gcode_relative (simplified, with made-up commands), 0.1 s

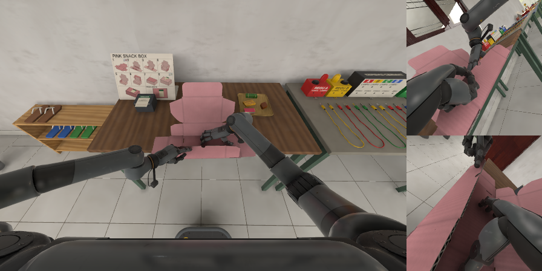R 579 -76 779, 6 1 -100, 8 100 1, 96, tips 17 -37 106, 32 130 106, 6 132 107, -20 131 104. L 468 114 816, 33 -36 -87, -59 65 -49, 0, tips 35 -77 95, 30 -110 120, 6 -40 65, -13 -38 59. Base. Head 0 52. Camera 122 0 1426, 62 0 -78, 0 -100 0

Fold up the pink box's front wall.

T1 G91 G1 X0.0 Y0.5 Z-0.9
T2 G91 G1 X-3.1 Y-0.3 Z3.0 A-0.4 B-0.6 C0.1 S0.0
